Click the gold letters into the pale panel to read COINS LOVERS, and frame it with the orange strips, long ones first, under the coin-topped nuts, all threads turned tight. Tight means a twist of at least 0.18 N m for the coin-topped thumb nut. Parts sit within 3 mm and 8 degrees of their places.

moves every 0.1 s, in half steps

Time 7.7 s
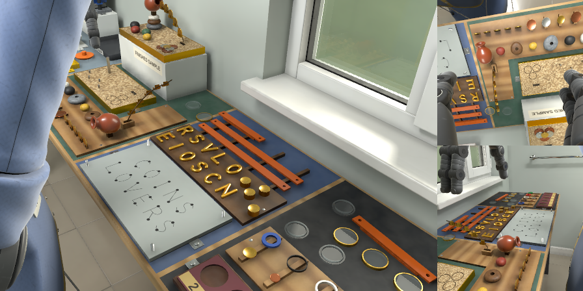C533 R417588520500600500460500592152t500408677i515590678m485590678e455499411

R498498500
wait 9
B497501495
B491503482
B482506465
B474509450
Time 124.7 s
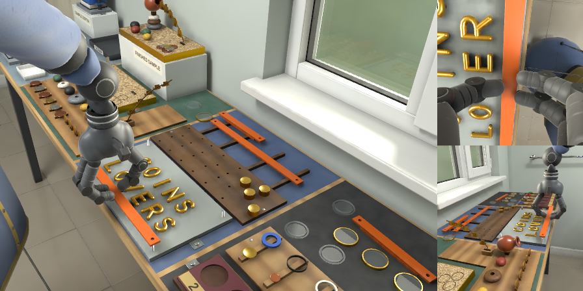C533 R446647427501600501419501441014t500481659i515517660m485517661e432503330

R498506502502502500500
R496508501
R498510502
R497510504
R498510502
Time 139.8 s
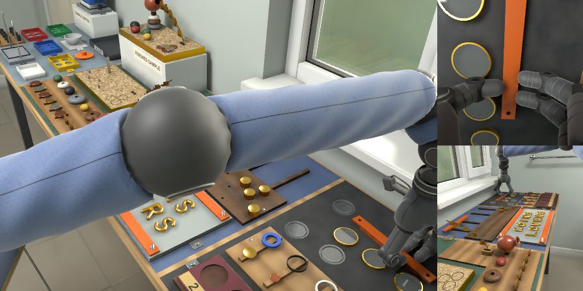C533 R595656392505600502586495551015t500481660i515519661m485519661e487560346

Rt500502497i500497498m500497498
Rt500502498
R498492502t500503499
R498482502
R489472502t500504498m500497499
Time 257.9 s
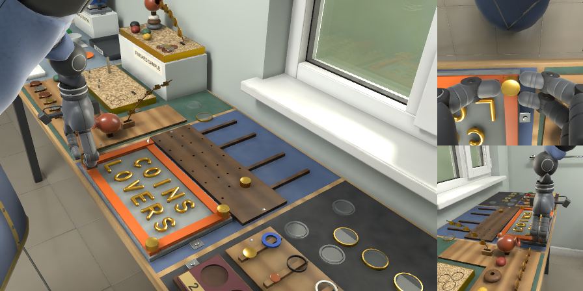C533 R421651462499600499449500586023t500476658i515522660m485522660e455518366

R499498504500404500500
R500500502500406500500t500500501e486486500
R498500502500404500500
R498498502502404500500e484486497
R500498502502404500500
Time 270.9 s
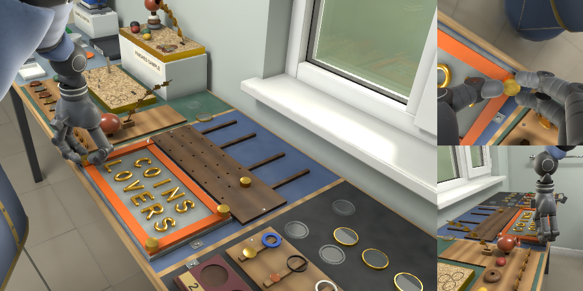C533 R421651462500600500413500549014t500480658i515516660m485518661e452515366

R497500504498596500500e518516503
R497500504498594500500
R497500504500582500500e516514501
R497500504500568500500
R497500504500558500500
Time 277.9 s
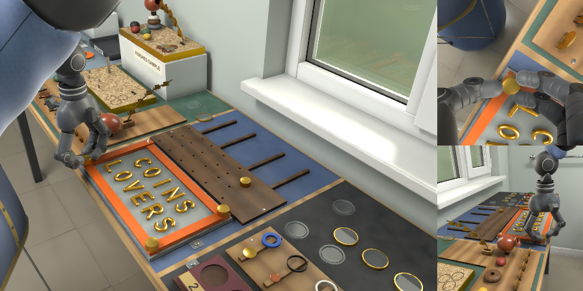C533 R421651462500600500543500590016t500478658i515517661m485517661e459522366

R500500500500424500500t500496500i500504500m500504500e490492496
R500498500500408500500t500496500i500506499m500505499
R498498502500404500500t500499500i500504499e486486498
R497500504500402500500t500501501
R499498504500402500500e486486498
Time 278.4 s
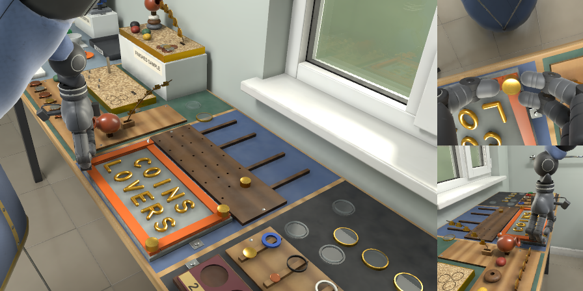C533 R421651462500600500463500593025t500475658i515523660m485523660e456519366

R500498502500404500500i500499499
R498498502500402500500i500499500e484486497
R498498502500402500500
R497498504500402500500e484486501
R500498502500404500500
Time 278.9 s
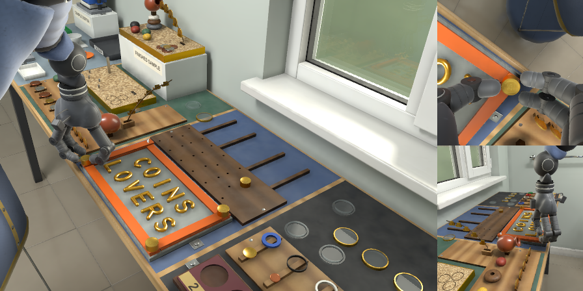C533 R421651462500600500404500527024t500476659i515522660m485523660e452515366

R500498502500404500500e484488499
R498500502500402500500
R497498504500402500500e481486503
R497498504500404500500
R498498502500404500500e482486501
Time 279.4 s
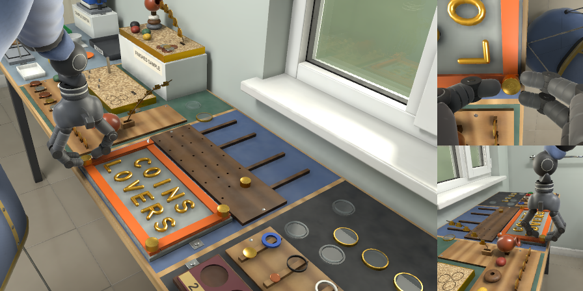C533 R421651462500600500415500448024t500476659i515522660m485523660e447511367

R498500502500402500500
R498498502500402500500e482486501
R498498502500402500500
R498498502500402500500e482488501
R498498502500402500500
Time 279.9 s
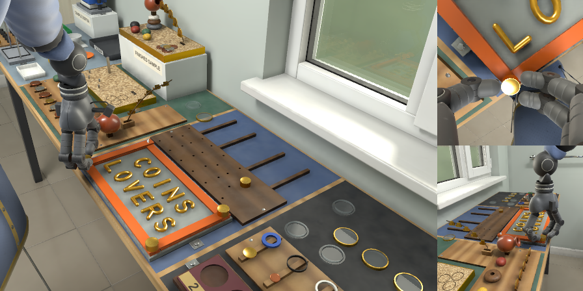C533 R421651462500600499499499400024t500476659i515522660m485523660e442507367

R496498501500402500500e480486501
R498500500500402500500
R498500500500404500500e482488501
R498498502500404500500
R498498502500402500500e480488501
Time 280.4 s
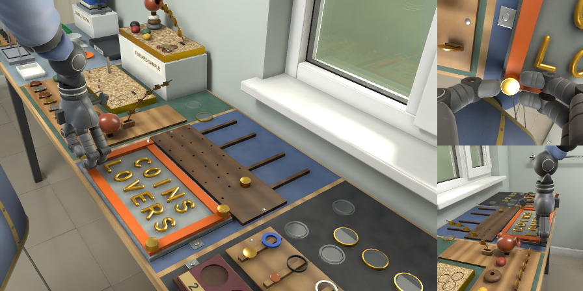C533 R421651462500600499578500438024t500476659i515522660m485523660e436504368

R498498500500402500500
R498498500500402500500e482488501
R498498500500404500500
R500500502500432500500e488492502
hold
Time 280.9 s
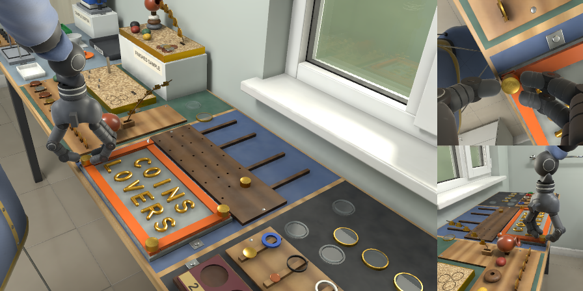C533 R421651462500600500599500517024t500476659i515522660m485523660e431500368

R498498502500494500500
hold
hold
R498498502500504500500t500502500i500498500m500499500
R498498502500506500500t500505500i500495500m500495500
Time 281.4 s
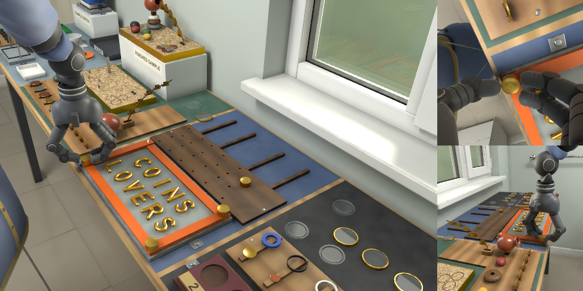C533 R421651462500600500598500519024t500476659i515522660m485523660e430500368

Ri500495500
R498500502500510500500t500499500i500495500m500495500
R498500502500542500500i500495499m500495500
R497500504500576500500i500500499m500495500e516510501
R497500504498592500500i500501500m500499500
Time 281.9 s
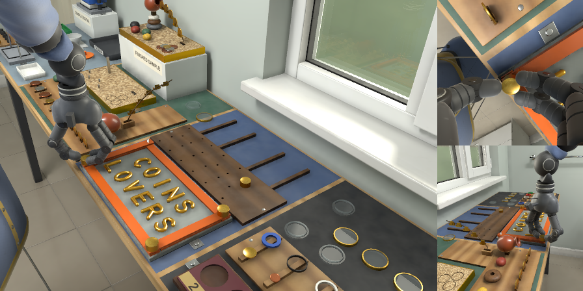C533 R421651462500600500599500487017t500477659i515516660m485516660e433502368

R496498501498596500500t500506497i500496498m500497498e520512499
R495500503500598500500t500512494i500491496m500492495
R498500502500598500500t500515492i500487493m500488493e523514498
R498500502500598500500i500486493
R498500502500598500500m500487493e520514499
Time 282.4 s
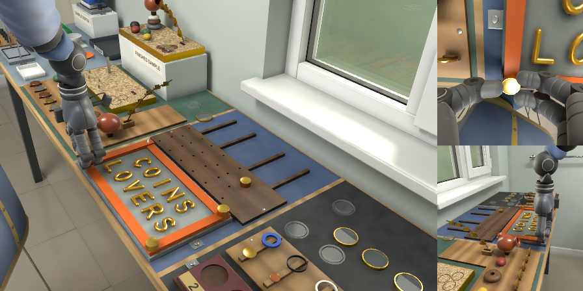C533 R421651462500600500550500414015t500480658i515517660m485517660e439505367

R498500502500598500500
R498500502498598500500i500486493
R498500502498598500500e520516499
R498500502500598498500
R498500502500596498500e519514497
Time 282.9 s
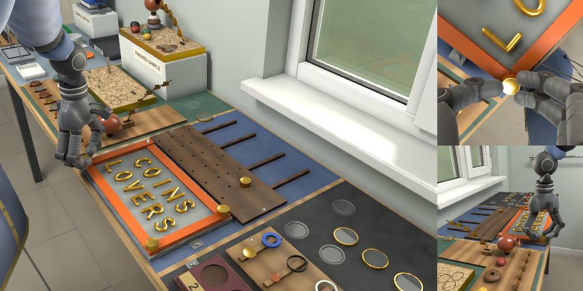C533 R421651462500600500462500408014t500480658i515517660m485516660e444509367

R498500502500596500500
R498500502500598500500e522516500
R498500502500598500500
R498500502500598500500e518514499
R498500502500598500500
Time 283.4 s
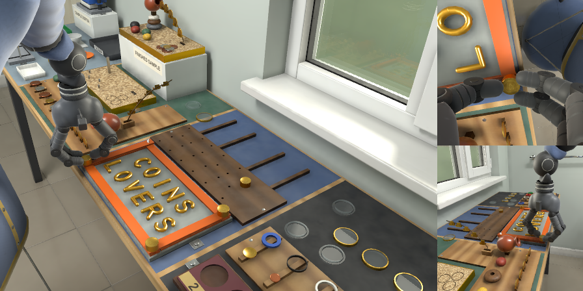C533 R421651462500600500404500474014t500480658i515517660m485516660e449512366

R498500502500598500500e518516499
R498500502500600500500
R498500502500592500500e518516499
R499500504500570500500
R499500506500546500500t500512495m500484491
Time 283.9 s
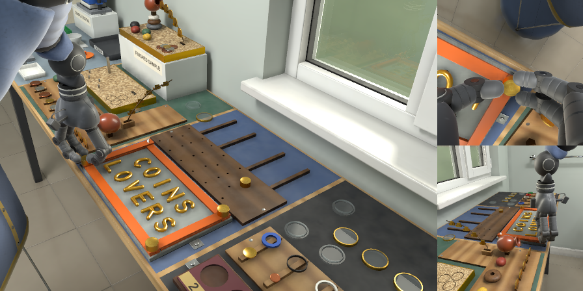C533 R421651461500600500415500553012t500481656i515513660m485519661e453516366

R499500506500534500500
R500498502500494500500
hold
hold
hold
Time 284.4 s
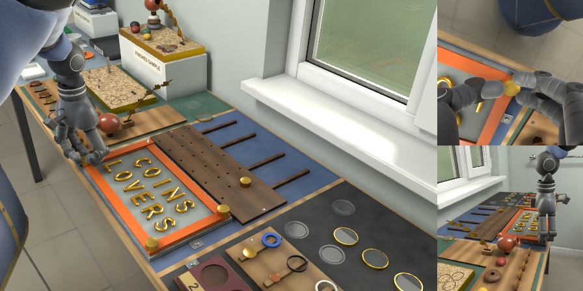C533 R421651461500600500418500557012t500481656i515512660m485519661e454516365

hold
Rt500508498i500494496m500488494
Rt500502500i500498499m500496499
Rt500499500i500501500m500501500
Rt500497500i500503500m500502500
Rt500496500i500504500m500504500
Rt500495500i500506500m500505500
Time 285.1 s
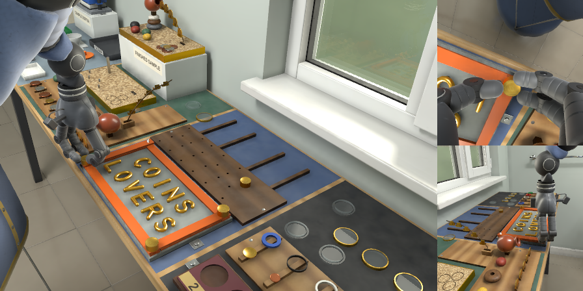C533 R421651461500600500418500557016t500479656i515514660m485521662e454516365

R497500504t500495501i500513500m500506499
Rt500497502i500514501m500503499
Rt500498502i500507500m500501499
Ri500501500m500499499
R500494500
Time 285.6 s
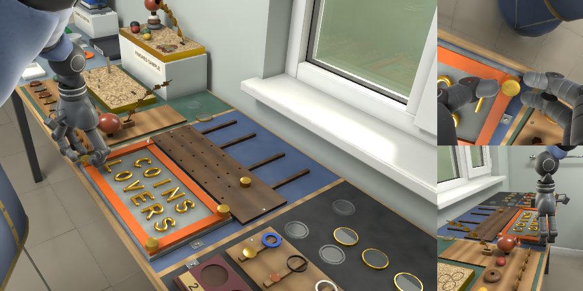C533 R421651462500600500417500556030t500474658i515527660m485526661e454517365

R500480500500498500500
R508468501500494500500e483484481
R537466496500478500500
R568472491500462500500
R591486489500452500500e500498464
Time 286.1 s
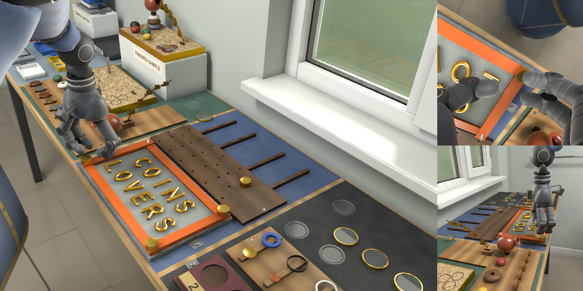C533 R429644460500600500409499542029t500474658i515525660m485525660e451514358

R601496488498446498500e499498471
R604498487498442498500e500500476
R604500487500442498500e499500480
R606498485500442498500e499498484
R606498485501444496500e497500491
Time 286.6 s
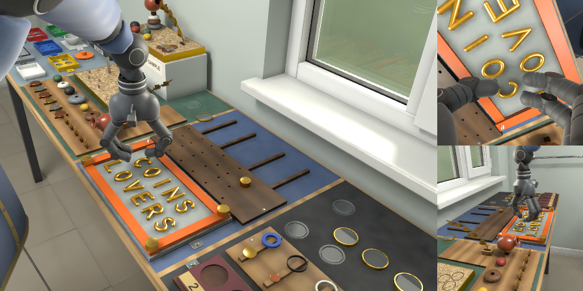C533 R457644456499600500400499491029t500474658i515525660m485525660e452514352

R606498487501444496500e498500498
R606498487500442498500e499498506
R607498487500442498500e498498512
R606498487501442496500
R604498487501442496500
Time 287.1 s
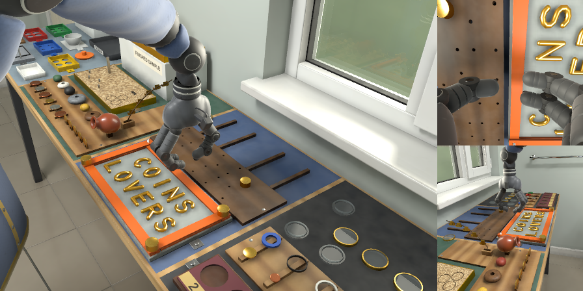C533 R484644453499600501416499445029t500474658i515525660m485525660e451514353

R604498487501442496500
R606500487501444496500e503502533
R601502488501446496500e502502539
R584506492501454496500e509508534
R564514492500464498500e525524518
